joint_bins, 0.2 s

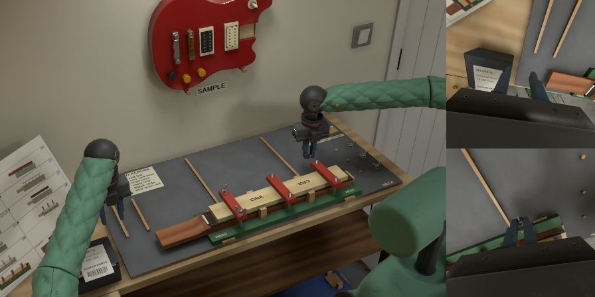R joints 119 43 -111 107 -71 83 70, 741 -178 85, 0 0 -100, -20 -98 0, 13. L joints 107 73 -88 107 100 -105 34, 677 508 134, 0 0 -100, -1 -100 0, 38. Torso joints 486. Base. Camera -478 721 1150, 74 -35 -57, -44 -90 -1

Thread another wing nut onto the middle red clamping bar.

127 119 137 130 132 131 75 0 128 128 128 128 128 128 128 88 127 128 128 128
